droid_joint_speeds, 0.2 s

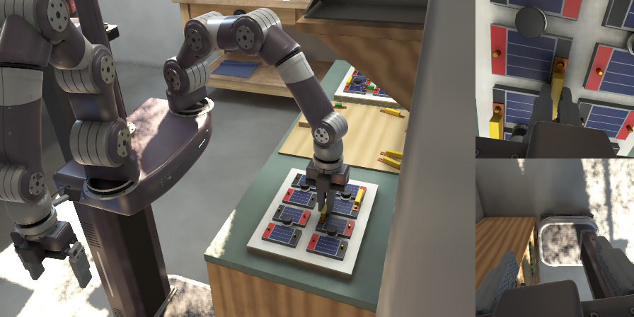R joints 80 -5 28 129 1 29 -1, 102 -423 158, 0 1 -100, -99 -17 0, 94. L joints -17 39 28 75 0 38 -75, 497 57 53, 1 -1 -100, -100 2 -1, 12. Torso joints 730. Base. Camera 680 -792 782, -37 75 -56, 91 40 -7

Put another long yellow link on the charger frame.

[0.00, 0.00, 0.00, 0.00, 0.00, 0.00, 0.00, 0.00, 0.02, -0.01, 0.00, 0.01, 0.06, -0.01, -0.07, 0.73, 0.000, 0.000, 0.000, 0.00]
